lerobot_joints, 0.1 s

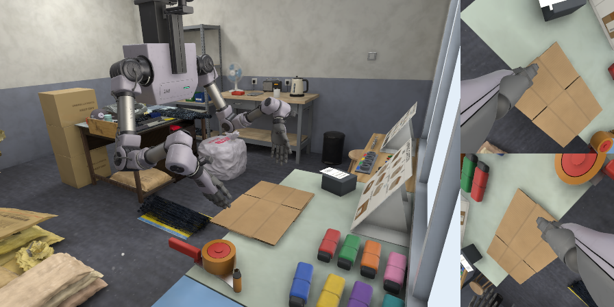R joints 13 20 105 66 -97 103, 492 -185 214, 1 99 -13, 21 -13 -97, 29, tips 55 104 74, 30 144 97, 5 153 102, -20 145 97, -44 122 85. L joints 11 18 111 54 -101 107, 486 202 207, 9 -95 -31, -19 -32 93, 29, tips 56 -104 74, 30 -143 97, 5 -153 102, -20 -145 97, -44 -122 85. Torso joints 472. Base. Camera 1058 -900 646, -57 75 -35, 80 59 -3
{"right_j1.pos": 12.8, "right_j2.pos": 19.7, "right_j3.pos": 104.6, "right_j4.pos": 66.1, "right_j5.pos": -97.2, "right_j6.pos": 102.9, "right_grip.pos": 31, "right_thumb_x.pos": 55.2, "right_thumb_y.pos": 103.9, "right_thumb_z.pos": 73.9, "right_index_x.pos": 30.3, "right_index_y.pos": 143.6, "right_index_z.pos": 96.6, "right_middle_x.pos": 5.0, "right_middle_y.pos": 153.0, "right_middle_z.pos": 101.9, "right_ring_x.pos": -20.1, "right_ring_y.pos": 144.7, "right_ring_z.pos": 97.4, "right_little_x.pos": -44.3, "right_little_y.pos": 122.0, "right_little_z.pos": 85.1, "left_j1.pos": 10.9, "left_j2.pos": 17.8, "left_j3.pos": 110.6, "left_j4.pos": 53.7, "left_j5.pos": -101.0, "left_j6.pos": 107.1, "left_grip.pos": 31, "left_thumb_x.pos": 56.0, "left_thumb_y.pos": -103.6, "left_thumb_z.pos": 74.2, "left_index_x.pos": 30.3, "left_index_y.pos": -142.9, "left_index_z.pos": 97.2, "left_middle_x.pos": 5.0, "left_middle_y.pos": -153.1, "left_middle_z.pos": 102.4, "left_ring_x.pos": -20.1, "left_ring_y.pos": -144.6, "left_ring_z.pos": 97.4, "left_little_x.pos": -44.3, "left_little_y.pos": -122.3, "left_little_z.pos": 85.3, "t1.pos": 472.3, "forward.pos": 0.0, "left.pos": 0.0, "turn_left.pos": 0.0}

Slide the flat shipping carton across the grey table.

{"right_j1.pos": 9.7, "right_j2.pos": 18.1, "right_j3.pos": 102.1, "right_j4.pos": 62.7, "right_j5.pos": -95.1, "right_j6.pos": 98.0, "right_grip.pos": 31, "right_thumb_x.pos": 55.3, "right_thumb_y.pos": 103.8, "right_thumb_z.pos": 73.9, "right_index_x.pos": 30.3, "right_index_y.pos": 143.3, "right_index_z.pos": 96.7, "right_middle_x.pos": 5.0, "right_middle_y.pos": 152.5, "right_middle_z.pos": 102.8, "right_ring_x.pos": -19.9, "right_ring_y.pos": 144.2, "right_ring_z.pos": 97.9, "right_little_x.pos": -43.8, "right_little_y.pos": 122.1, "right_little_z.pos": 85.0, "left_j1.pos": 6.8, "left_j2.pos": 15.4, "left_j3.pos": 109.1, "left_j4.pos": 48.7, "left_j5.pos": -98.1, "left_j6.pos": 103.4, "left_grip.pos": 30, "left_thumb_x.pos": 55.9, "left_thumb_y.pos": -103.6, "left_thumb_z.pos": 74.6, "left_index_x.pos": 30.0, "left_index_y.pos": -142.3, "left_index_z.pos": 97.8, "left_middle_x.pos": 5.0, "left_middle_y.pos": -152.9, "left_middle_z.pos": 102.8, "left_ring_x.pos": -20.1, "left_ring_y.pos": -144.1, "left_ring_z.pos": 98.2, "left_little_x.pos": -44.2, "left_little_y.pos": -122.7, "left_little_z.pos": 85.2, "t1.pos": 472.3, "forward.pos": 0.0, "left.pos": -0.2, "turn_left.pos": 0.0}
